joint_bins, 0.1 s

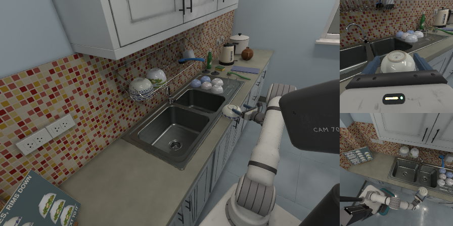R joints 73 53 98 116 69 28, 436 -589 901, 96 -26 -11, -26 -96 -2, 96. Torso joints 446. Base. Camera -4 398 1630, 63 -50 -59, -67 -74 -8

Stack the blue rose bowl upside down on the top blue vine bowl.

128 128 128 128 128 128 222 128 128 128 128
